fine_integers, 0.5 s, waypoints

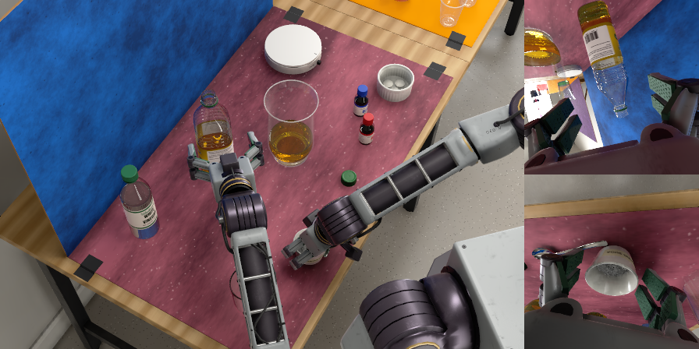R 426 280 39, 34 16 -93, -42 91 0, 94. L 599 422 217, 94 -1 -33, 1 100 0, 112. Camera -356 546 1527, 55 -12 -83, -25 -97 -3
42625,28014,3946,-5932,27007,1144,9399,59851,42248,21732,116,19121,-20,11181

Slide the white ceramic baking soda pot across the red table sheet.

42900,27995,3377,-5918,26961,1184,6598,59865,42280,21811,107,19095,-37,11181
